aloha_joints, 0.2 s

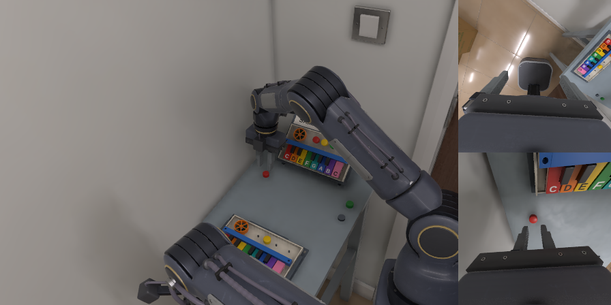R joints 18 46 -48 74 31 61 51, 429 -558 55, 6 12 -99, -90 44 0, 25. L joints -30 29 3 86 -19 77 38, 444 37 264, 0 0 -100, 0 -100 0, 110. Torso joints 502. Base. Camera 324 285 901, 18 -71 -68, -98 -13 -12
[-0.517, 0.506, 0.045, 1.497, -0.326, 1.341, 0.665, 1.00, 0.314, 0.797, -0.841, 1.286, 0.544, 1.068, 0.887, 0.23, 0.502, 0.000, 0.000, 0.000]

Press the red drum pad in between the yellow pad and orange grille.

[-0.517, 0.506, 0.045, 1.497, -0.326, 1.342, 0.665, 1.00, 0.349, 0.815, -0.828, 1.250, 0.559, 1.089, 0.884, 0.23, 0.502, 0.000, 0.000, 0.000]
